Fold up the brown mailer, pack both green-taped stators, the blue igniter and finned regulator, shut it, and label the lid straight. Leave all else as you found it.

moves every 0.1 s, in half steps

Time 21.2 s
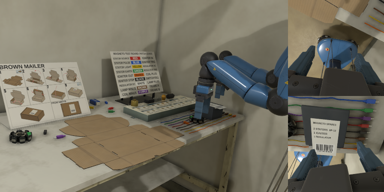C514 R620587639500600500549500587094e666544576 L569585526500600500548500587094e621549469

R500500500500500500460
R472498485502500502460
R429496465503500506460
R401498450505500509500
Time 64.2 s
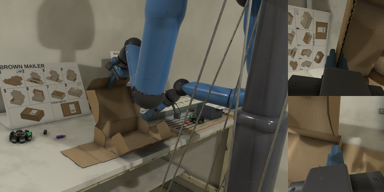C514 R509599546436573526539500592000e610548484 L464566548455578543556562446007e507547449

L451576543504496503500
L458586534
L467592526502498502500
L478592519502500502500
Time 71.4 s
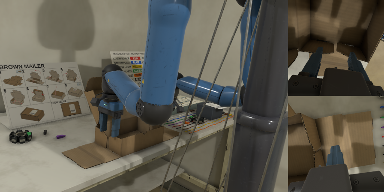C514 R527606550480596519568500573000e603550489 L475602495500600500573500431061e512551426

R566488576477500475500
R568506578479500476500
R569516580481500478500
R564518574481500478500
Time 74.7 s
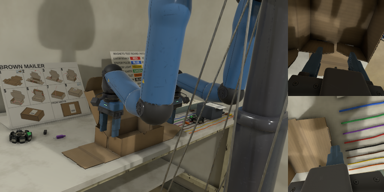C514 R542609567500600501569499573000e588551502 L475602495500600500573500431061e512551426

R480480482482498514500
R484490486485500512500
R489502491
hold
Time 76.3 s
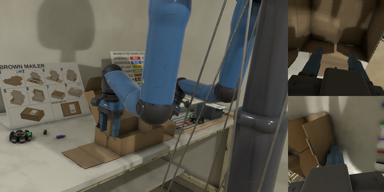C514 R533614557465586464559550563000e586551507 L475602495500600500573500431061e512552426

hold
R494502497
R491484493
R489470489
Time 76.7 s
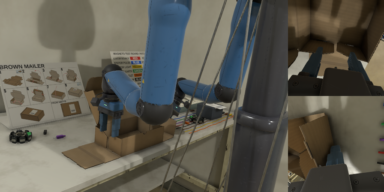C514 R532613557466587464559550563000e586551507 L475602495500600500573500431061e512552426

R482462484
R477458479
R472460473
R470466472
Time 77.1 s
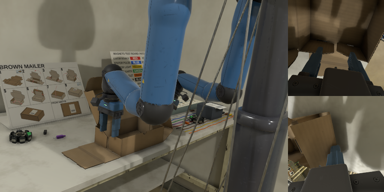C514 R528604552466587464560549563000e587551504 L475602495500600500573500431061e512551426

R479480478
hold
hold
hold
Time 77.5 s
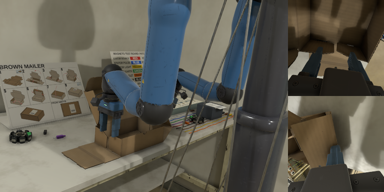C514 R526602550465587464559550563000e587551503 L475602495500600500573500431061e512551426

R498504498501500504540
R500504498503498508540
R500502498502498512540
R497500494500498514540
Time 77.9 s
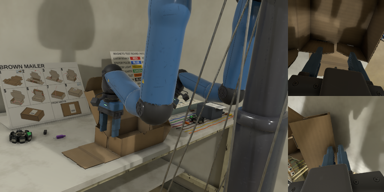C514 R526602551460585465556553564012e588551502 L475602495500600500573500431061e512551426

R493500489500498514532
R488498485498498514500
R483496480498498514500
R481494476500498514500
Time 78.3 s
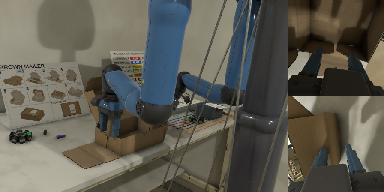C514 R524600547449579465548560564044e590552498 L475602495500600500573500431061e512551426

R476496473500498514500
R472498469502496512500
R472504469504498503500
R474510473507500495500
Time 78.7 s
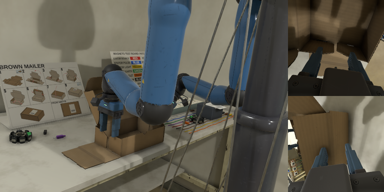C514 R519600542445577466544561566042e593551494 L475602496500600500573500431061e512551426

R479516475516504484500
R479526475526508470500
R483526476539512459500
R490524481549514455500
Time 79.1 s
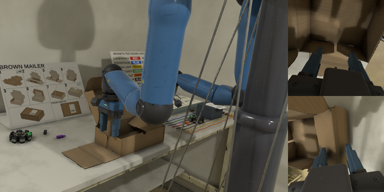C514 R516603536464593489560532573044e597551492 L475602496500600500573500431061e512551426

R495526495554514463500
R499528506552514477500
R496528517542510497500
R495524525530504514500
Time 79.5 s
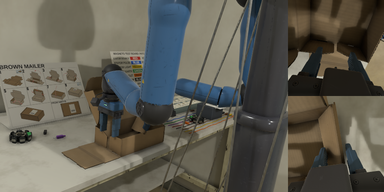C514 R515609537474593524568500573044e603550493 L475602496500600500573500431062e512551426

R492522529523500521500
R490518530521500522500
R491510521514500514500
hold
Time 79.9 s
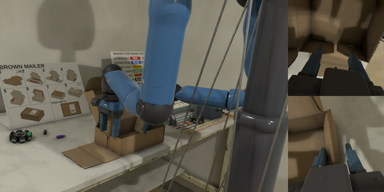C514 R514611541462586535568501573044e609549491 L475602496500600500573500431062e512551426

hold
hold
R498504518509500505500
R500508528515500508500
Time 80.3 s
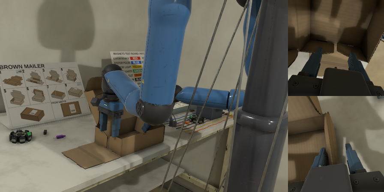C514 R514612543460583538568500573045e609549491 L475602496500600500573500431062e512551426

R501510524514500502500
R504510518513502494500
R506510517513502490500
R506510517513502488500
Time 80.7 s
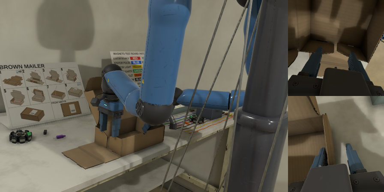C514 R515612545461580545568492573046e610549491 L475602496500600501573500432062e512551426

R506510517511502489500
R506510517511502489500
R506510515509502491500
R504514514507502493500
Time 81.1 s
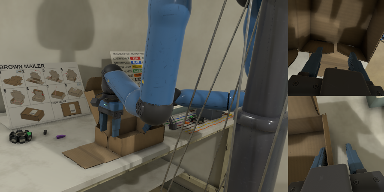C514 R515612546465580549567486573045e609549492 L475602496501600501573500432062e512551426

R504518514507502493500
R504522512
R504526512507502493500
R501532510507502491500
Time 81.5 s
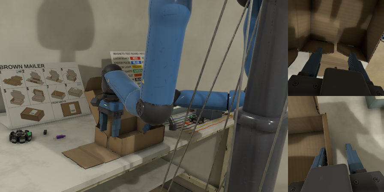C514 R515612546466579551567482572045e609549493 L475602496500600501573500432062e512551426

R501536510509502491500
R501536510509504491500
R501534510
hold
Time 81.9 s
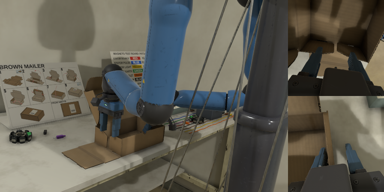C514 R516613546469581550565480573044e608550493 L475602496500600500573500431062e512551426

hold
R499526510506504503500
R497518508501504508500
R497508508498506512500
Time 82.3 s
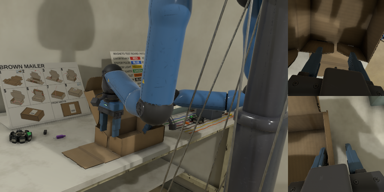C514 R515613545467582547566484573044e608550493 L475602496500600500573500431062e512552426

R495500509496504515500
R495498509494502515500
R497500506494500513500
R499504506499500506500
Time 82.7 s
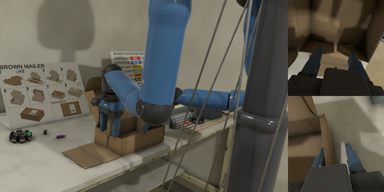C514 R515612546460581543568495573044e610549491 L475602496500600500573500431062e512552426

R501506506504500499500
R503506508507500493500
R505506509509500491500
R505506509509500491500
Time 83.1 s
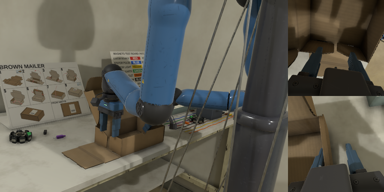C514 R516612547464580547568488572045e610549491 L475602496500600500573500431062e512551426

R505508509509500491500
R505510509507500493500
R505512509505502493500
R505516509505502493500
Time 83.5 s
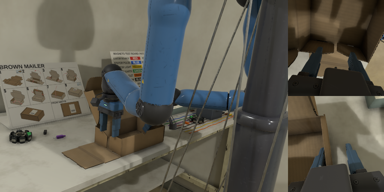C514 R515612547465580549567484572045e609549492 L475602496500600501573500432062e512551426

R505520509507502493500
R505526509507502493500
R505530509507502491500
R505534509509502489500
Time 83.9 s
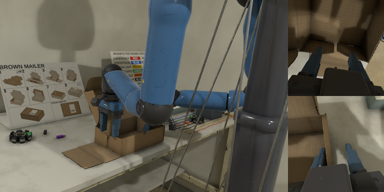C514 R515612546467579551566481573045e608549493 L475602496500600501573500432062e512551426

R505538509
R507536509509504493500
hold
hold
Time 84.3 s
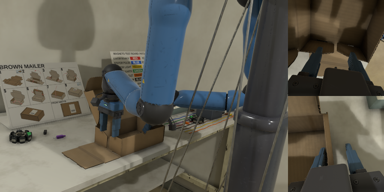C514 R515613546468580550565480573045e608549493 L475602496500600500573500432062e512551426

R503526506504506499500
R499518504501506506500
R499508504497506510500
R499500504496504513500
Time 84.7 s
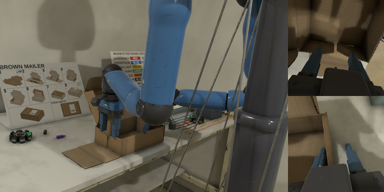C514 R515613546465582546567488573044e608550492 L475602496500600500573500432062e512552426

R499498504494502513500
R499500504494500513500
R499502506499500506500
R501506508504500499500
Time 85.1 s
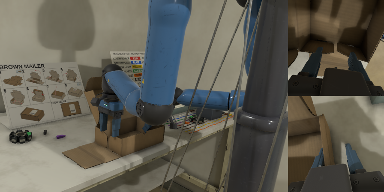C514 R515612546461581543568494573044e610549490 L475602496500600500573500432062e512552426

R503506510507500495500
R507506511509500491500
R507506511509500491500
R508508513509500491500
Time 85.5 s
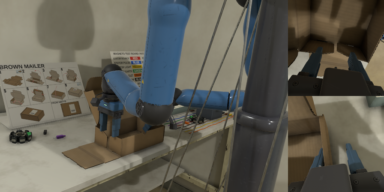C514 R516612547464580547567488573046e610549491 L475602496500600501573500432062e512551426

R508510513509502491500
R508512513
R508516513505502493500
R508522513507502491500
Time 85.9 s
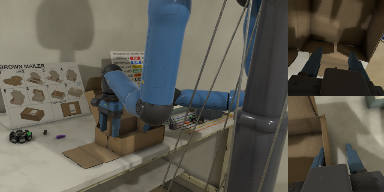C514 R516612547465580549567485573046e609549492 L475602496500600501573500432062e512551426

R508526513509502491500
R507532511509502491500
R507536511509502489500
R509538511509504489500
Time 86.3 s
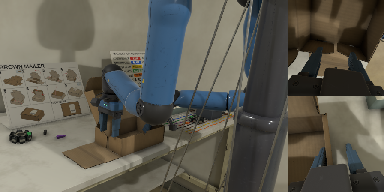C514 R515612546466579551566481573045e608549493 L475602496500600501573500432062e512551426

hold
R510536513
R510534513509506493500
hold
hold
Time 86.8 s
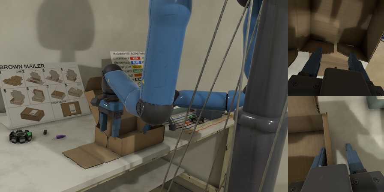C514 R515613546467580550565481573045e608549493 L475602496500600500573500432062e512551426

R505534509507506495500
R503534508506506497500
R501532506506506499500
R499530504
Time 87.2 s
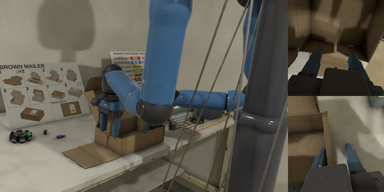C514 R515613546468581549566482573044e608550493 L475602496500600500573500431062e512551426

R499528504506504501500
R497524504506504503500
R499522504508506503500
R499518504508506503500
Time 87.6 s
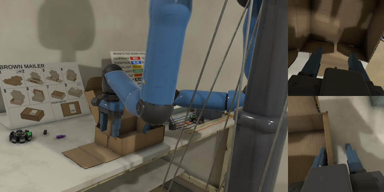C514 R515613546466582547566485574044e608550493 L475602496500600500573500431062e512552426

R499518504
R499516506
R499514504
R499512504506504501500
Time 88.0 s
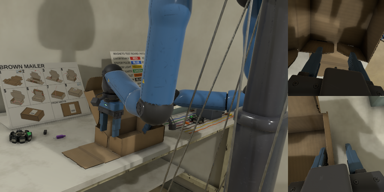C514 R515613546467581548566484573044e608550493 L475602496500600500573500431062e512552426

R499514504506504501500
hold
hold
R499514506
R501514506508502499500
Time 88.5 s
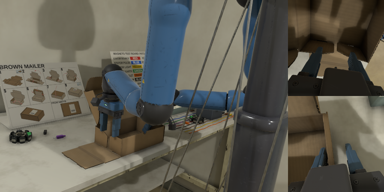C514 R515613546467581548567484573044e608549493 L475602496500600500573500431062e512551426

R501514508510502497500
R501514508510502497500
R501514508508502497500
R501516508508502497500
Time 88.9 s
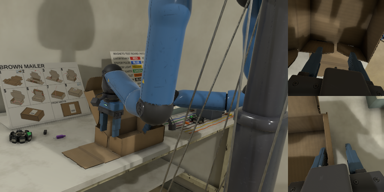C514 R515613546469580551566480572044e608550493 L475602496500600500573500431062e512551426

R501516508508502497500
R503516508508502497500
R503516508510504497500
R503518508
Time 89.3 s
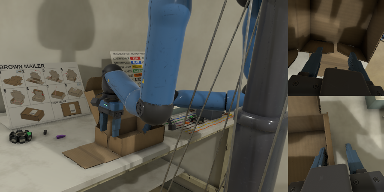C514 R515612546470580552566478572045e607550494 L475602496500600500573500431062e512551426

hold
R503518510
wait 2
L499526496
L499522496
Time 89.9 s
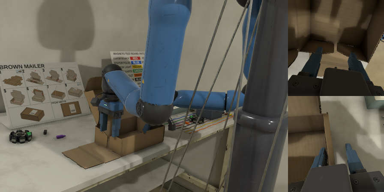C514 R515612546470580552566477572045e607550494 L475602496500600501573500431062e512552426

L499516496
L499512496
R503520510508502497500
R503522510
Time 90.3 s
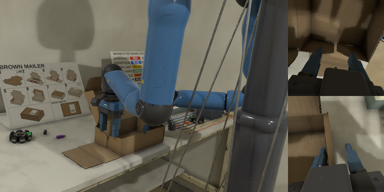C514 R515612546470580553565477572045e608550494 L475601496500600501573500432062e512552426

R503524510
R505528509
R505530509
R505530509508504497500
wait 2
R503524510508504499500 L500506498
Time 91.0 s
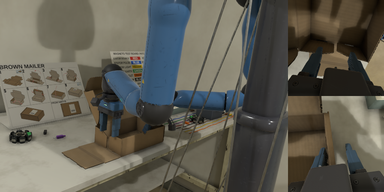C514 R515613546471580552565477572045e607550494 L475601496500600501573500432061e512551426

R503520510 L500500498
R503514510 L502494498
R503510510508504501500 L500490500
L500492502
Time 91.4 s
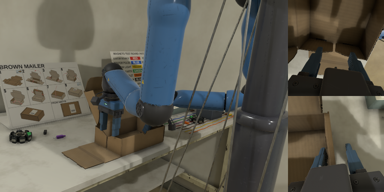C514 R515613546471580552565476572044e607550494 L475600495500600500573500432062e512552425

R503510508
R503510508508502499500
R503512508508502497500
R503514508508502499500 L498500502
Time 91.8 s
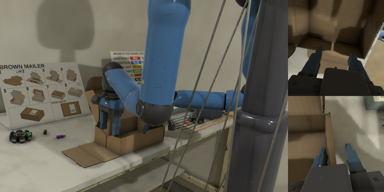C514 R515612547472579554565474571044e607550494 L475600495500600500573500432062e512552425

R503518506
R503522506
R503526506
R503528506
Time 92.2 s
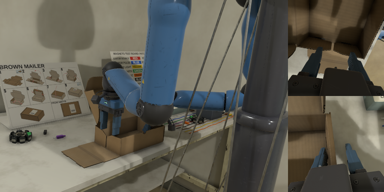C514 R515613547472579554565474572044e607550494 L475599495500600500573500431062e512551425

R503530506
hold
R505526507
hold
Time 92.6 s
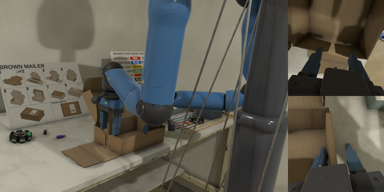C514 R515613546472580553565475572044e607550494 L475599495500600500573500432062e512551425

hold
hold
R503524508
L500500502
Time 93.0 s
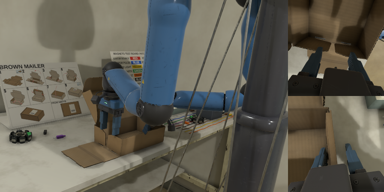C514 R515614546473580553565474572044e606550494 L475599495500600500573500432062e512552425

hold
hold
hold
L484482488500480500460
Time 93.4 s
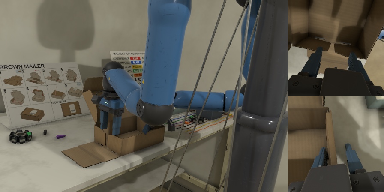C514 R515614546473580553565474572044e606550494 L476599495500600500573500432062e512552425

L468466474500462500460
L459478465500450500460
L455496461500442500460
L454504459500440498460
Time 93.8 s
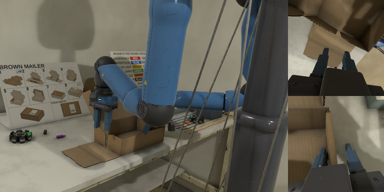C514 R515614546473580553565474572044e606550494 L468594487499600501593501462027e513552423

L455506461498440498473
L455512463498440500500
L455518463498440502500
L459524463500440500500
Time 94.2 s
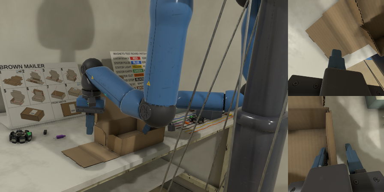C514 R515614546473580553565474572044e606550494 L458597478500600501600500508000e514552422

L461528465500440500500
L461532465498440500500
L461534467498442500500
L461536467500442500500
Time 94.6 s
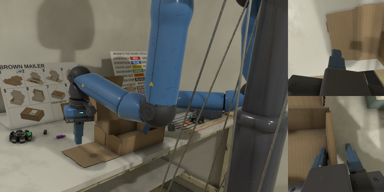C514 R515614546473580553565474572044e606550494 L450603469500600500586500552000e514552422

L466534468500444500500
L477520481500466500500
hold
hold
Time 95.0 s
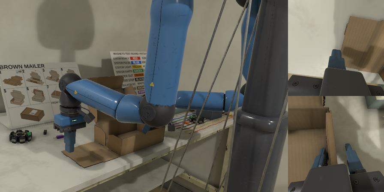C514 R515614546473580553565474572044e606550494 L445608464500600501569499573000e513552423

L501502504498500500500
hold
hold
L493528509
